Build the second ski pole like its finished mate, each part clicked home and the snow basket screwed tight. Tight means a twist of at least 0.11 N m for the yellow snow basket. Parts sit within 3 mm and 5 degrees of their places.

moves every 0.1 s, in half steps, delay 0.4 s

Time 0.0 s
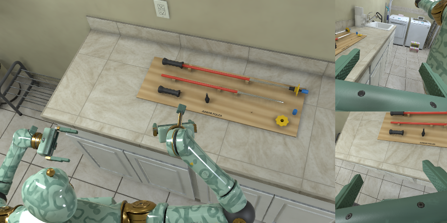C560 R471768386482573566598514511110e520772308 L365810391598507481481509402110e275838347

hold
B501498499
B504494496
B509489492
R504502502 L504500502 B513483488
B516478485
B520472481
B523468478
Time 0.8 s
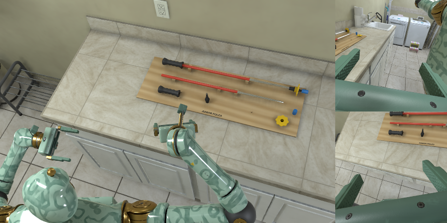C560 R472767386483573566598514510110e521772308 L367810392598507481480509402110e277838348

B526464475
B528461473
B530458471
B531457471
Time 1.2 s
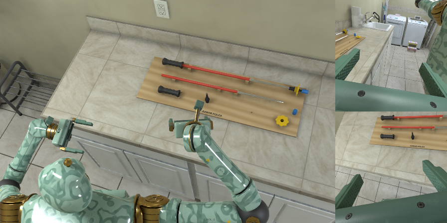C560 R487767389486573567599514505110e530772309 L382810400597507476475509404110e288838359

B532455470
B531455469
B531456470
B530457471
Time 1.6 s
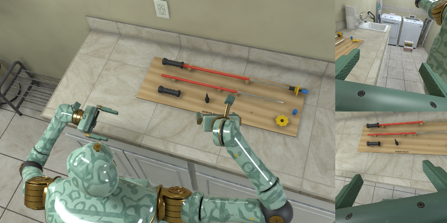C560 R512768393492573568599514497110e547772309 L408810412594507468467509406110e310838378

B529460472
B527463474
B524466477
B521470480
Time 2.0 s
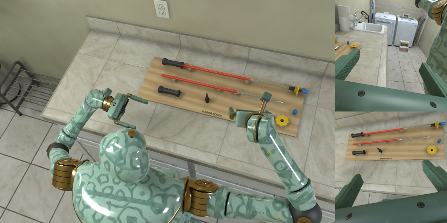C560 R539768394498573568598514488110e567772307 L438810422591507459459509409110e337838397

B518476483
B514481487
B510487491
B506493495
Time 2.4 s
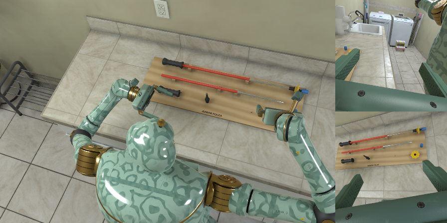C560 R562768393503573568597515481110e584772304 L463810429588507453452509413110e361838412

hold
hold
hold
hold
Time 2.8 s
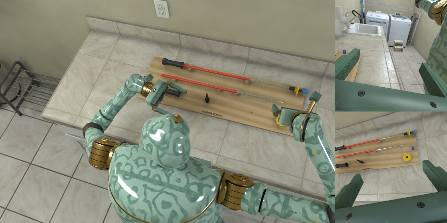C560 R572768392505573568596515477110e592772302 L475810431586507450449509414110e374838419

hold
R500502500 L500502500
R499512502e498508496 L500514500e492506504
R499530502e495520494 L500530500e488518509
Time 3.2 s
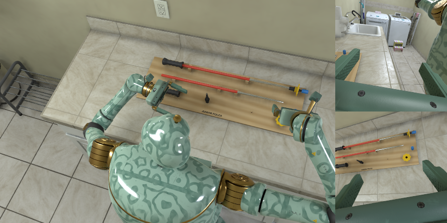C560 R572767391505573568596514477110e593772302 L474810431586507450449509414110e375838419

R502544501e496538495 L500544503e486530509
R502552501e501550498 L500552503e488534506
R500548500e498544499 L500548500e491536506
R498540499e495534494 L500540497e492536507
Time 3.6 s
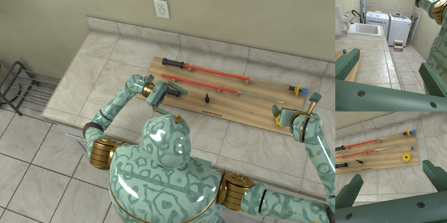C560 R572770392505573568596514477110e593773302 L475812431586507450449509414110e374838420

R500538497e492528491 L498536499500500500500e494536508
R500540497e491530488 L498540499e492536507
R500538497e488526486 L498536499e492536507
R500528497e485516484 L500526497e493532512
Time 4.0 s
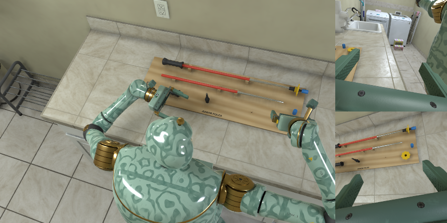C560 R573780392505573568596514477110e592782301 L475823432586507450449509414110e372845421

R498510496e482502484 Le494520511
Re488494489
R500498497 L498498499
hold
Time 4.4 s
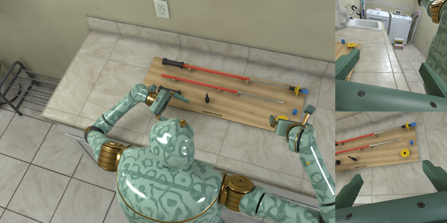C560 R573789392505573568596514477110e590788298 L475831431586507450449509414110e370853422

hold
E501501
E516506
E544517
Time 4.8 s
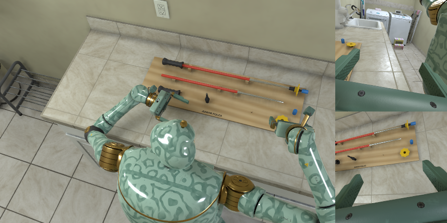C560 R572789391505573568596514477110e588788296 L474831431586507450449509414110e370855424

E578531
E606542
E618547
E611544
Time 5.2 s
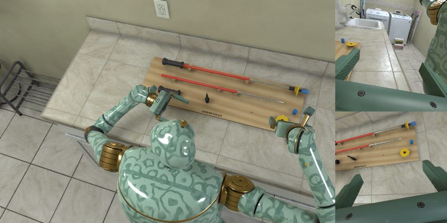C560 R572789391505573568596514477110e588788296 L474831431586507450449509414110e370855424

E587534
hold
hold
hold
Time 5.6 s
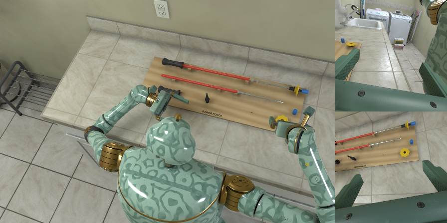C560 R572789391505573568596514477110e588788296 L475832431586507450449509414110e370855424

hold
hold
hold
hold
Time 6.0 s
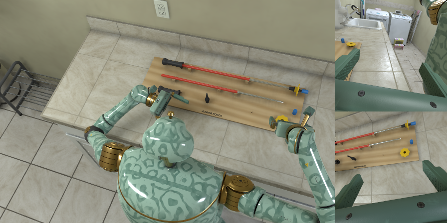C560 R572789391505573568596514477110e588788296 L475832431586507450449509414110e370855424

R488514511503490497460 L498504517505498505460
R473530527505476495460 L495510538509494512460
R457548543508462492460 L493516565513492520460
R445562554512452489464 L491522584516488525500
R438570558513446487500 L487524595521486528500
R436572558513444487500 L486524598521486530460
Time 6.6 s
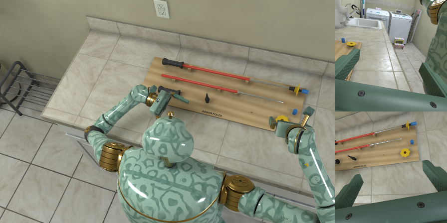C560 R571790392504572569597514480098e589790297 L474832432586509450450509414110e370855425

R436572558514444489500 L486524600521486530460
R438572558512446489500 L487524602521486530465
R438570558509448488500 L484524600521486530500
R438568560509450486500 L484524598521486530500
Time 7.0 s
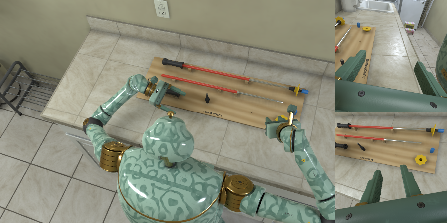C560 R561803403486568572599506513034e594797303 L473836449587528459455511412074e370846432

R437568562504452483500 L484522596521486528500
R437566562500456482500 L486520590520488526500
R437560564495462479500 L490516570515490521500
R439556566491466478500 L493510547509492514500
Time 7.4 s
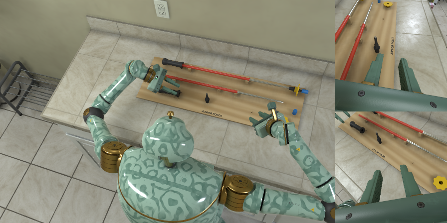C560 R548818416464564568586495551034e599808319 L470841471581552474461516409029e374836439

R438552568486470475500 L495504522506496507500
R441550571483476471500
R441544573478484466500
R446536574475490463500
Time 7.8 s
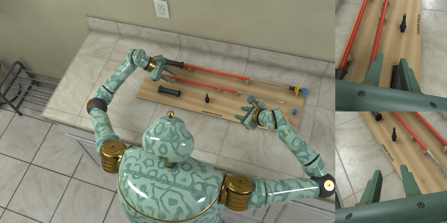C560 R534833430452570554563485576034e599823346 L467846490572569488465521409029e380828445

R448530576472494461500
R446528578470496460500
R448526578470496460500
R451522573472498461500
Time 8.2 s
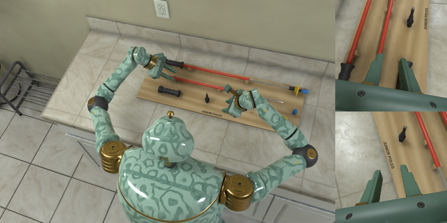C560 R521844445459585534544485589034e588822375 L466846493570571491466522409029e381827446

R464514558479500470500
R474508539487500478500
R488502519
R499500506500502498500
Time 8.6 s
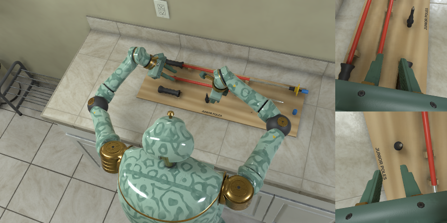C560 R509851462484598512536495593034e564809401 L466846493570571491466522409029e381827446

hold
hold
R499512496
R499528494
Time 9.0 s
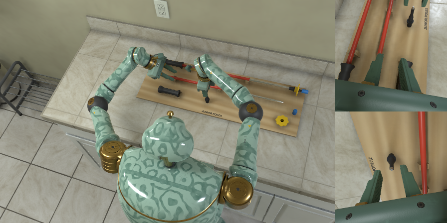C560 R503854470500600500534500594034e543803410 L466846493570571491466522409029e381827446

R499538496
R500540498
R500540498
R500538498
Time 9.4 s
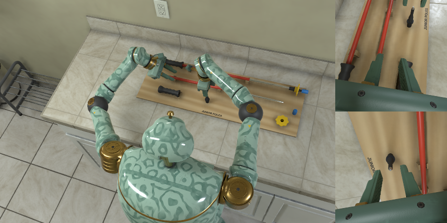C560 R503855470500600500535500594034e543803410 L466846492570571491466522409029e381827446

R500536498
R500530498
R500516500
hold
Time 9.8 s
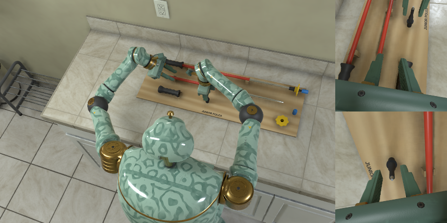C560 R503863470500600500535500594034e544808410 L466846492570571491466522409029e381827446

hold
hold
hold
hold
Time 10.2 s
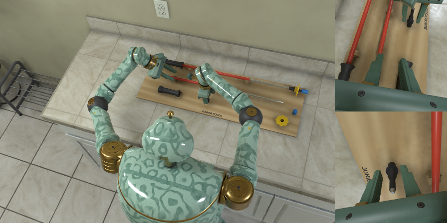C560 R503869470500600500535500594034e544812410 L466846492570571491466522409029e381827446

hold
R500498498
hold
hold
R501498498500500500466
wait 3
R500496498
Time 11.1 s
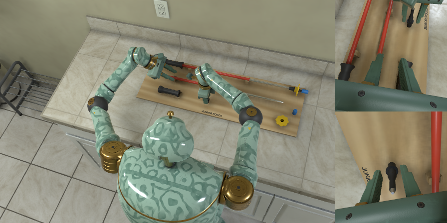C560 R503869470500600500535500594029e544812410 L466846492570571491466522409029e381827446

R500480498
R500460498
R503444497501500504500
R511438493504500509500 L502500500
R528448481511500528500 L518504496
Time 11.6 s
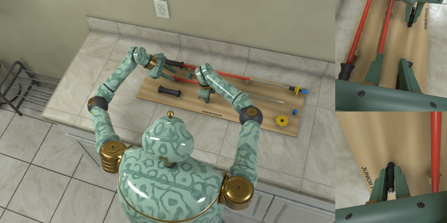C560 R503869470500600500535500594013e544812410 L466846493570571491466522409029e381827446

R548456470517502547500e628540441 L537508493
R566460464522502559500e639568418 L565514487500500502500
R569462463523502562500 L583518485
R569460461523502564500 L589522483
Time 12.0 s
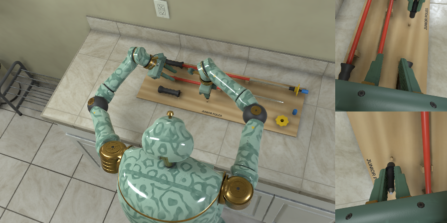C560 R504857469495600503535499594013e547806409 L466846493570571491466522409029e381827446

R569458461523502562500 L590522483
R569458461525502562500 L592522482
R573456460525504564500 L594524482
R575454460525504564500 L594526482
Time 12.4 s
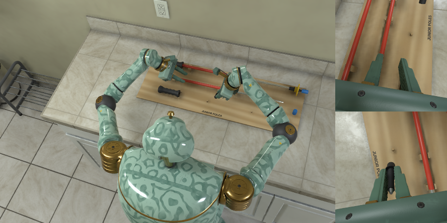C560 R518848462455587519537499593013e574818393 L481850490569571491466522409029e389829448

R577452459525502564500 L592526482
R577452459525502562500 L589526483
R574456464524502558500 L579528486e573512487
R557464470519502547500 L557528491
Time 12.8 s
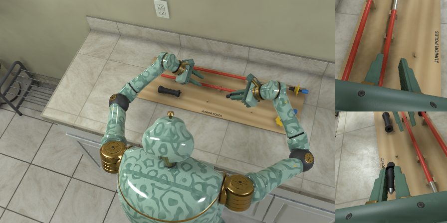C560 R534839453423554534540498592013e588832371 L501855487569571491466522409029e403832450

R539476481512502532500 L534526494
R520488489506500517500 L514514499
L504504499
hold
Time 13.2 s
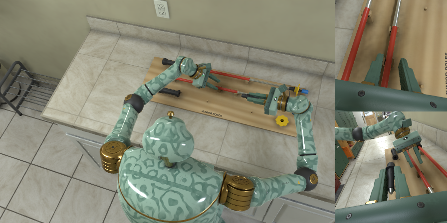C560 R549829445410512541542499591013e591842355 L519861483569571491465521409029e420834449

hold
hold
hold
R498500500 L498498499
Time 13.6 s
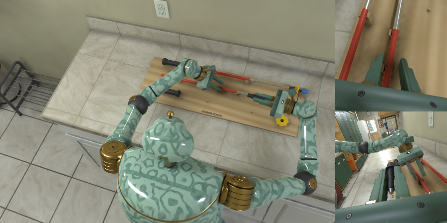C560 R553827443409500542542500591013e590845352 L522864483569571491466522409029e425835447

hold
R498500499
L498498500
hold
L502500500
L513506495
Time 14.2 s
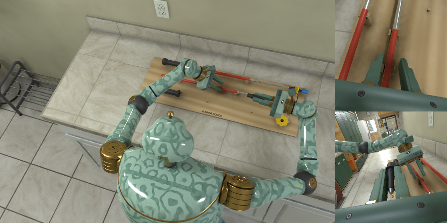C560 R553827443409500542542500591013e590845352 L522864483570571491466522409029e424835447

L527512492
L533520490
L531524493
L527526494
L522522497
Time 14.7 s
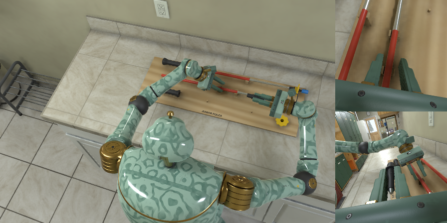C560 R553827443409500542542500591013e590845352 L524865483570571491466522409029e425835447

L512512497
hold
hold
hold
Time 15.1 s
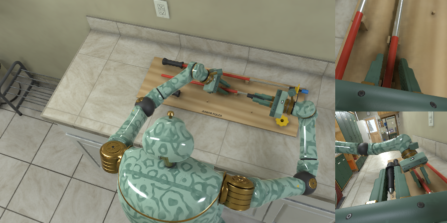C560 R553827443409500542542500591013e590845352 L530870481570571491466522409029e432836445

L500500500500500498470
hold
hold
hold
L500496498
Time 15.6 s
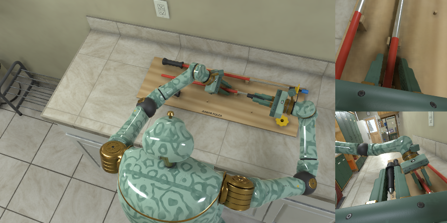C560 R553827443409500542542500591013e590845352 L531871481570571491466522409029e434836444

L500478498
L498454500
L492432500
L482420500
L457424502502502500500
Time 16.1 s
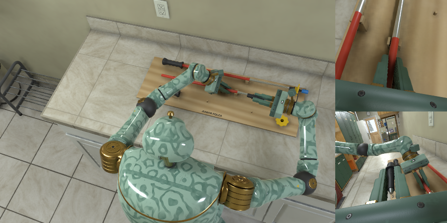C560 R553827443409500542542500591013e590845352 L532871481570571491466522408012e434836444

L431436504502504500500
L409450505
L401460507500504500500e414498512
L397464506500504500500e413500506
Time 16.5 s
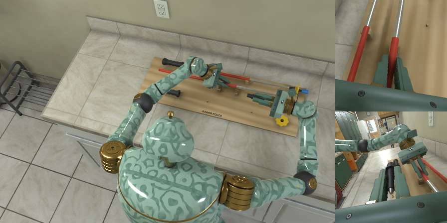C560 R553827443409500542542500591013e590845352 L529856482570571491466522409012e431831447

R496498501 L395464506500504500500
R481500507 L397464506502504500500
R462502515 L397464506502504500500
R448504523 L395466506500504502500
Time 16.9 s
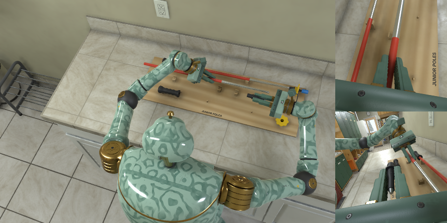C560 R553827443409500542542500591013e590845352 L510846483570571491464524410012e414828451

R440504526 L395464506500504502500
R438502527 L397464506502504500500
R440502524 L403466506502504500500
R447502521 L423474504
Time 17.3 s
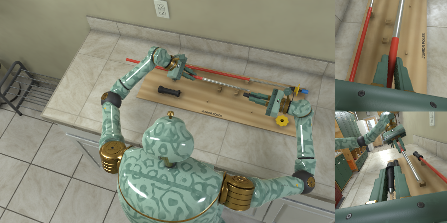C560 R548828446409500542542500591013e589846353 L488839484570570490462525411012e396826451

R457504516 L448482504500502500500
R478502509 L474490502
hold
hold
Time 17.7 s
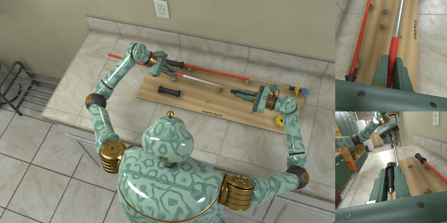C560 R535829452409500542542500591013e585849359 L467832485570571489460526412012e380822447

hold
hold
hold
R496500501
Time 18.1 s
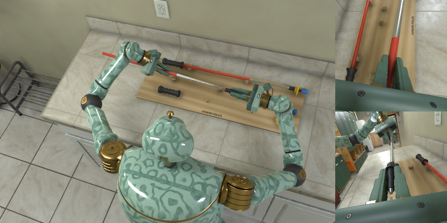C560 R531829454409500542542500591013e583850362 L462830486570571489460526412012e376820445

R493500504
R491498504
R491498506
R489498507500502502500
R489500505
R490500502
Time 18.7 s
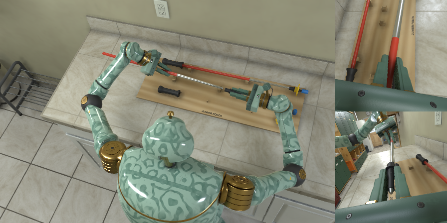C560 R530829454409500542542500591013e583851362 L462830486570571489460526412012e376820445

R492498502
R492498502
R492498502
hold
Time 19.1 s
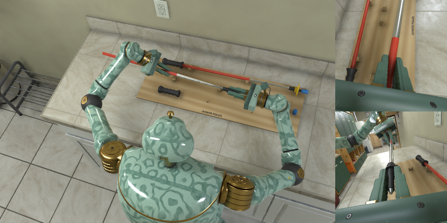C560 R528829456409499542542500591013e581851363 L462830486570571489460526412012e376820445

hold
hold
hold
hold
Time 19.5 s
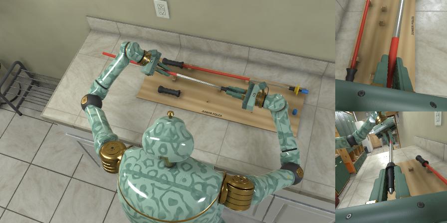C560 R526829456410500543543500590013e581852364 L462830486570571489459526412012e376820445

hold
R501498498
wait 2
R498498499
R488498503
R479498507
R474498510e483508516
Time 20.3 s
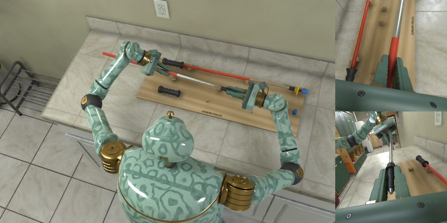C560 R526829456410500543543500590013e581851364 L462830486570571489459526412012e376820445

R474500510
R479500509 L505500497
R485500506 L511500493
R484498504 L516498490
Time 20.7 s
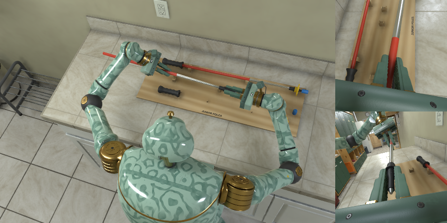C560 R524829457409500542542501591013e580852365 L462830486570571489459526412012e376820445

R481498505 L518500490
R479498505502498500500 L518500490
R478500503
hold
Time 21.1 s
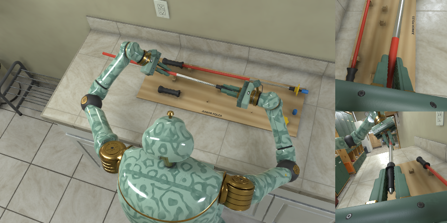C560 R521829459410500543543500590013e578853367 L462830486570571489460526412012e376820445

L520502487
hold
R476500504 L522502487
R474500504 L522502487
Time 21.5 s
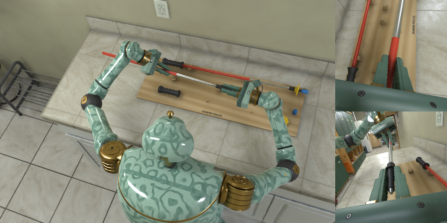C560 R521829459410500543543500590013e578853368 L462830486569571490460526412012e376820445

L522502487
hold
hold
R473500506 L523502486
L525502486
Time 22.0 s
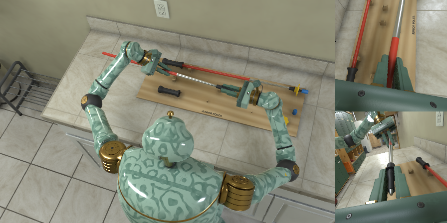C560 R521829459410500543543500590013e578853368 L462830486569572490460526412012e376820445

R472498504
hold
R472500504 L523502484
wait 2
R482500500 L516502488
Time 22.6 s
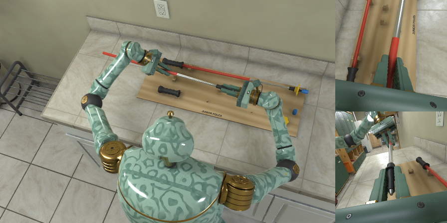C560 R521829459410500543543500590013e578853368 L462830486569572490460526412012e376819446

R489500496 L506502492
R495500497 L501502496
R501500496 L496500501
L496498501
hold
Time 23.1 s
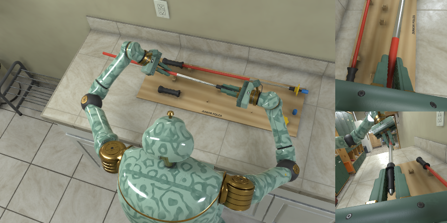C560 R521829459410500543543500590013e578853368 L462830486569572490460526412012e376819446

R505498497
hold
R500500498500500500500
hold
hold
